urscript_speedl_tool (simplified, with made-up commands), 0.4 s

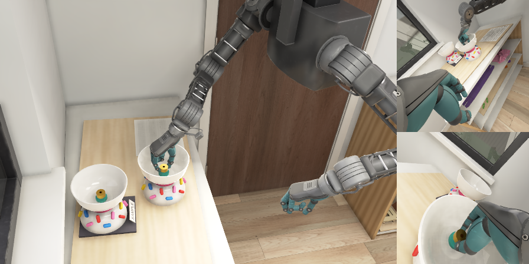R -79 1053 1096, 0 100 0, -89 0 -45, 13, tips 15 26 125, 16 63 125, 6 45 70, -11 42 62. L 340 972 847, 0 100 0, 97 0 -23, 30, tips 15 -25 124, 23 -69 126, 6 -69 125, -10 -40 66. Base. Camera 1183, 3 63 78, 100 -4 0

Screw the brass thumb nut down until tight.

right: speedl(in_tool([0.000, 0.000, 0.000, 0.00, 0.00, 0.00]), a=5)
right: rq_move(199)
right: set_thumb([-0.023, -0.062, 0.013])
right: set_index([-0.001, 0.060, 0.014])
right: set_middle([0.000, 0.000, 0.000])
right: set_ring([0.000, 0.000, 0.000])
left: speedl(in_tool([0.000, 0.000, 0.000, 0.00, 0.00, 0.00]), a=5)
left: rq_move(176)
left: set_thumb([0.000, 0.000, 0.000])
left: set_index([0.000, 0.000, 0.000])
left: set_middle([0.000, 0.000, 0.000])
left: set_ring([0.000, 0.000, 0.000])
set_base([0.000, 0.000, 0.000])
